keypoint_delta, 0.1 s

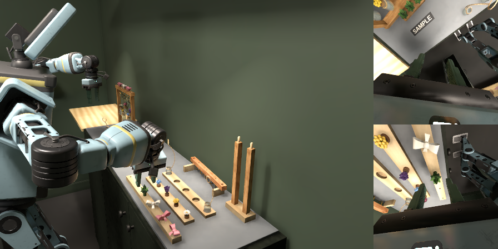R -141 503 892, -17 94 31, -88 0 -48, 46. L -514 367 1542, 0 100 -2, -35 -2 -94, 51. Base. Camera 602, 0 31 95, 100 -1 0

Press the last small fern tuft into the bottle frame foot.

R499508504498500500499500499 L500500500
